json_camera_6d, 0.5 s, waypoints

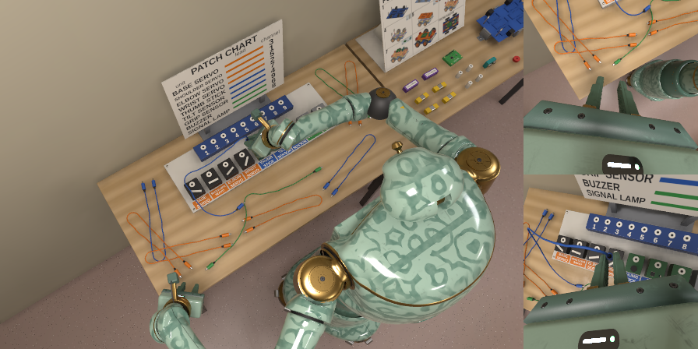R -38 -106 1356, -53 3 85, 50 -80 33, 10. L -204 320 1193, 5 -15 99, 99 12 -3, 26. Base. Camera 1412, 1 -36 -93
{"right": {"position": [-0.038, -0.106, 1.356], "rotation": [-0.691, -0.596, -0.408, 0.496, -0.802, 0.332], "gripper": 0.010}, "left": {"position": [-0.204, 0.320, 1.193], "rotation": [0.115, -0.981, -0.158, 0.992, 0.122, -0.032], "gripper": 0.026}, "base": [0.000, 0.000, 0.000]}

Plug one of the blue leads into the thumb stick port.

{"right": {"position": [-0.008, -0.119, 1.458], "rotation": [-0.443, -0.845, -0.299, 0.834, -0.511, 0.207], "gripper": 0.000}, "left": {"position": [-0.204, 0.320, 1.192], "rotation": [0.116, -0.981, -0.157, 0.992, 0.122, -0.032], "gripper": 0.026}, "base": [0.000, 0.000, 0.000]}
